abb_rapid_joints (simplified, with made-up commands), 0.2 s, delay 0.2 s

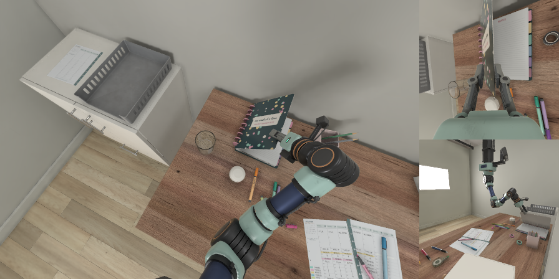R joints 22 29 97 34 -102 -1, 553 -89 930, 50 38 -78, 0 -90 -44, 21. Torso joints 289. Base. Camera 250 25 1465, 33 16 -93, 44 -90 0
MoveAbsJ [22.3,29.3,97.1,33.9,-101.8,-0.6], v10, fine, tool0;
g_MoveTo 21.4;
Set_torso [288.8];
Set_base [0.0,0.0,0.0];

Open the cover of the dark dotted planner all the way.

MoveAbsJ [6.0,29.7,107.7,12.1,-107.5,3.2], v500, fine, tool0;
Set_base [0.0,-0.2,0.0];
